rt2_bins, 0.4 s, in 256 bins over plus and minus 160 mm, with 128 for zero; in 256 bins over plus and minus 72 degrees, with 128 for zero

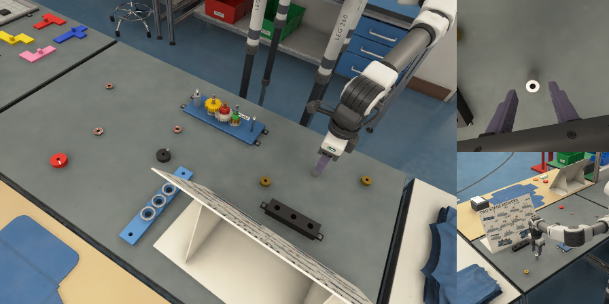R 590 298 69, 0 0 -100, -100 0 0, 46. Base. Camera 1132 273 662, -56 -26 -79, -52 85 9

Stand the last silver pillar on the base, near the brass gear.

0 128 128 124 128 128 128 148 128 128 128
